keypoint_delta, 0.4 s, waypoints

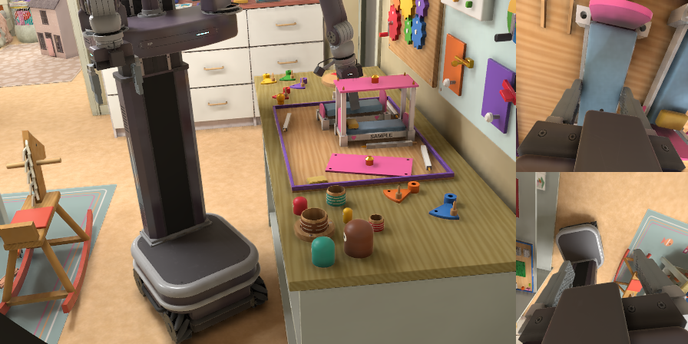R -377 413 1303, 0 100 0, -85 0 -53, 94. L 257 595 1632, 18 98 2, 10 0 -100, 61. Base. Camera 667, -3 45 89, 100 7 0

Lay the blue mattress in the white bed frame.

R500500500501500500501500500 L500510500499500504500500495 B500500500
